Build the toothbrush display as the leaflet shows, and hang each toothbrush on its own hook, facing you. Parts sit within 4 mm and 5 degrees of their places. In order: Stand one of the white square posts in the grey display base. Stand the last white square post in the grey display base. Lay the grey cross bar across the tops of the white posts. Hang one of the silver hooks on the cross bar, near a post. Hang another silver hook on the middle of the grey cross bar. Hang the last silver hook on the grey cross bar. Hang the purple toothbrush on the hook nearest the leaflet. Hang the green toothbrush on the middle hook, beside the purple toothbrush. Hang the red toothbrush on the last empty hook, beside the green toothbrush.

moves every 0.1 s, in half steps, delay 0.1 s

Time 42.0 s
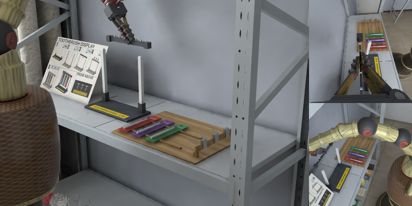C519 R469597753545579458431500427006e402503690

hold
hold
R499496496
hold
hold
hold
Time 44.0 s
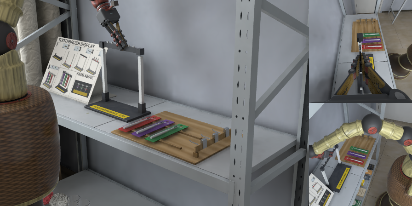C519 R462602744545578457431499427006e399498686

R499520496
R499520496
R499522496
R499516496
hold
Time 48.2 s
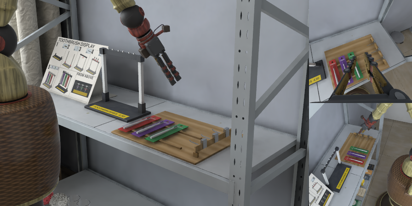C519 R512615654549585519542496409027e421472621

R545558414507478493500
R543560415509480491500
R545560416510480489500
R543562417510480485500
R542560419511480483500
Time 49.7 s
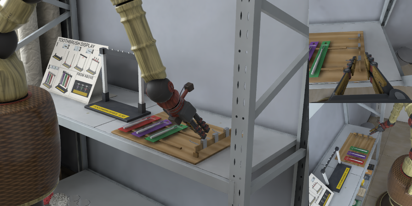C519 R535652614549570551572500431027e457509588

hold
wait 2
R497496504
R495496505
R495496505
hold
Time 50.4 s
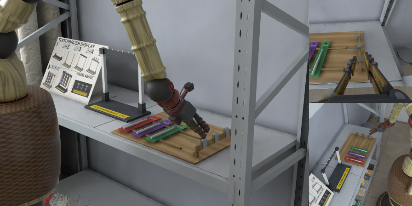C519 R535652614549571551572500431027e457508588

hold
hold
R503514509
R508532517
R508542517
R506538511500502500500
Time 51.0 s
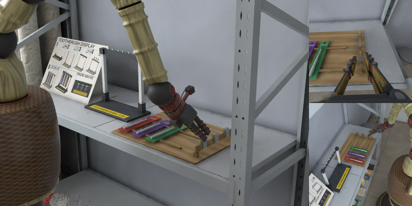C519 R536655616549571551572500431027e459511589

R501528504
R497520504
R500510502
R498506502
hold
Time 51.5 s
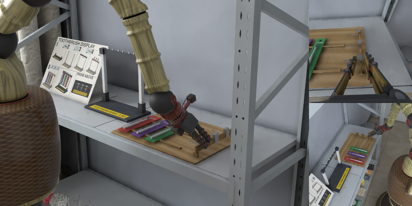C519 R537663618549571551572500430027e462518590

hold
Re512498502
R498496502500500500473
hold
hold
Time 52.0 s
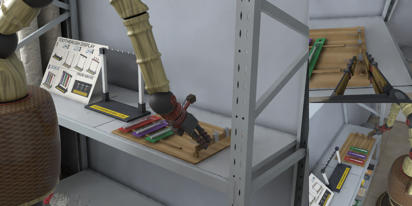C519 R537664618549571551572500430027e463518590

hold
hold
hold
hold
hold
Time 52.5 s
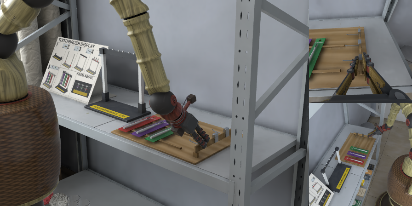C519 R537664618549571551572500430013e463518590

hold
hold
hold
hold
R496468499
R496438501
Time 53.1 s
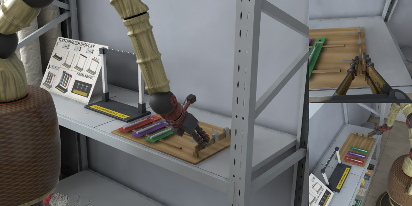C519 R537664618549571551572500430012e463518590

R493406509498496500500
R482396524498492500500
R471400544500486500500
R458414564502480500500
R452426578502474500500
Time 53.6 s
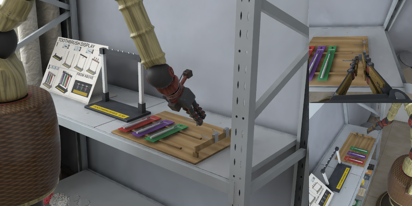C519 R533641624546571553576499435012e453501593

R447432585500472500500
R445434585500470500500
R442432586502470500500
R445432585502470502500
R443434584502472502500
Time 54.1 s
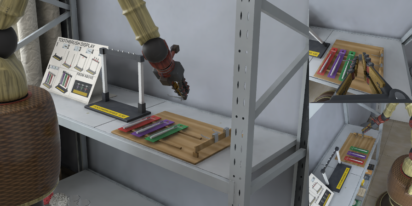C519 R520625645533571563589499454012e443488603

R444436587502472500500
R442438588502472500500
R442438588500470500500
R440440588500470500500
R440444590502470500500
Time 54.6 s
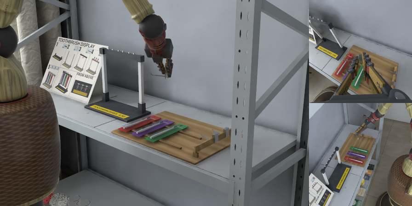C519 R506609666517571568597499477012e432478612

R440448592502468500500
R440452592502468500500
R439456594502468500500
R439460594502468500500
R437462596502468500500
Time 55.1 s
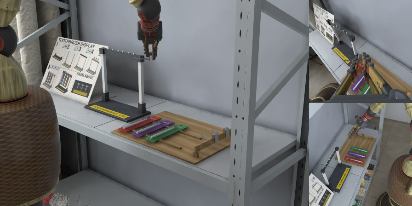C519 R491598690498571571600499504012e423473621

R435468595502468502500
R435472595500468502500
R437478598502468500500
R437482598502468500500
R435488595502468500500
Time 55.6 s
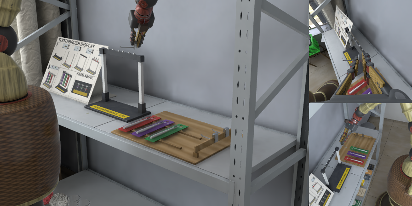C519 R476591714478571567595500531012e420472631

R437488596502468500500
R437492596502468500500
R437492596502468500500
R437494596502468500500
R437494594502468500500
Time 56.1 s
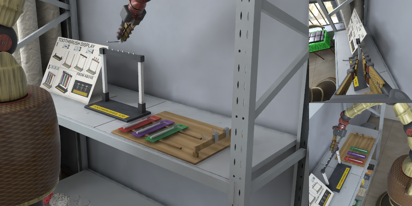C519 R460590740460571558582500557012e420477645

R443502584502472500500
R451512571502476500500
R469522544502484502500
R487526518
R496520499
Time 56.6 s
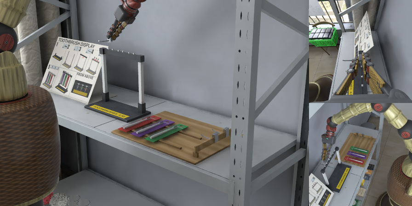C519 R448593758448571548569501573012e422485660

R499508496
hold
R500498498
R500498498
hold
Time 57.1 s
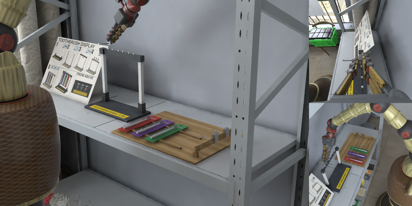C519 R448596758448570549569500572012e423487662

hold
hold
R501496494
R501496492
hold
hold
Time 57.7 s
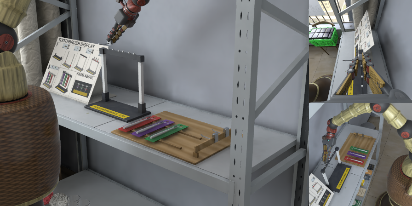C519 R448596757449570549569500572012e423487661

hold
R498504498
R500512500
R500516500
R500514500502502500500
R498512498
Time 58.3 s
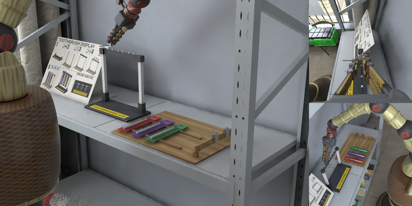C519 R448598758448570549569500572012e424488662

R499512496
R499512496
R500514498
R500516498
R498518498
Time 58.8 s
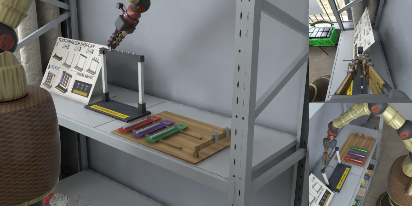C519 R448602758449570550570500572012e425490663

R499518496
R499516496
Re516510515
hold
hold
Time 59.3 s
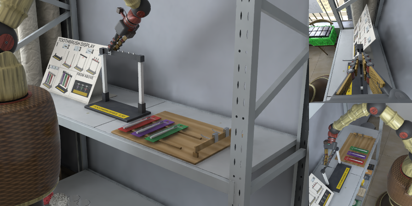C519 R448607758449570550570500572012e426492665

R498498498
hold
hold
hold
R499496496500500500515
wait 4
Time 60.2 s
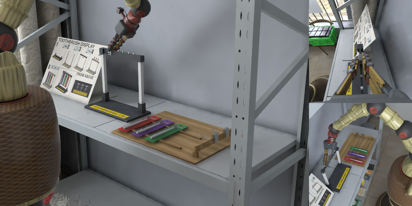C519 R448607758449570550570500572012e426492665

hold
hold
hold
hold
R498466498
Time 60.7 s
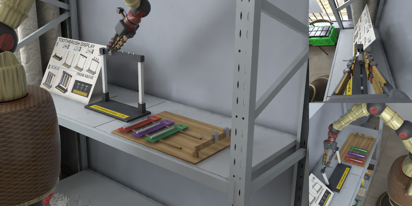C519 R448607758449570550570500572027e426492665

R501438494
R516418476504508499500
R534426450506516499500
R553450427508526501500
R566482411505532505500
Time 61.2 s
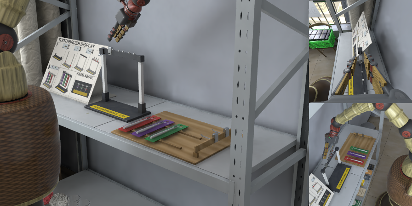C519 R451594754452569554573498568027e422484657

R571502406503536507500
R573500406503536505500
R571500406504536503500
R569500403504536503500
R569502403504538501500
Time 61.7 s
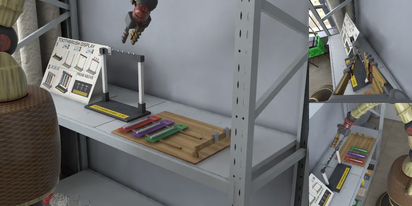C519 R471593728471565571592499539027e424478641

R571506404502538500500
R571512404500536500500
R571518406500536502500
R571522407500536502500
R571528407500534500500
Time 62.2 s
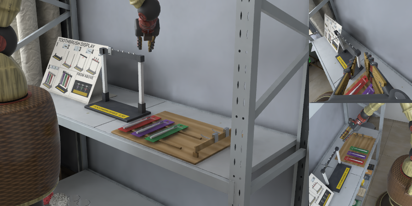C519 R489596704494563578600500508027e425476628

R569532407498534500500
R568536409498534502500
R566540411498532502500
R566544413498530502500
R563550414496530501500
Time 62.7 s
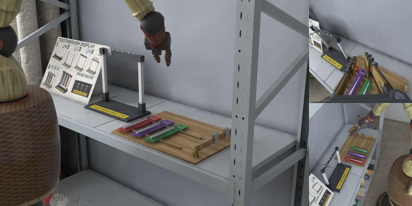C519 R507606681516563576598501479027e431479618

R561552416496530501500
R561556418496528501500
R561558418496528501500
R561560418494526501500
R559560420494526501500
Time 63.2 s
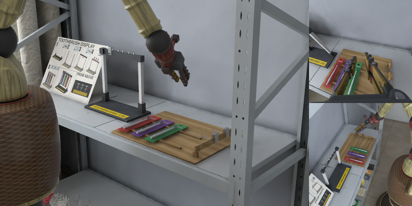C519 R523620659532566568589503455027e441487610

R556562422494524501500
R558562422494524499500
R561562420494524499500
R558562422494524499500
R553562427494522499500
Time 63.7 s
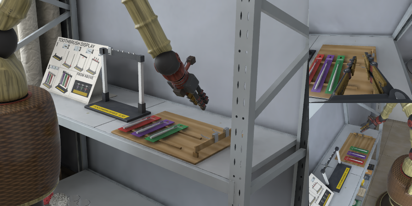C519 R539637638544569558579502438027e451499603

R543560440494518499500
R526552461496512499500
R510540485498506500500
R502524498
R500510502
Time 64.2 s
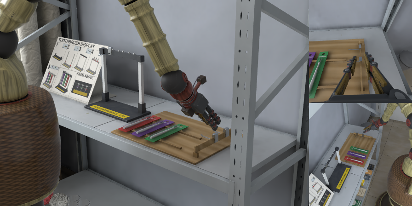C519 R547651627549571551571500430027e459511598

hold
hold
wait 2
R498498502
R495498505
hold
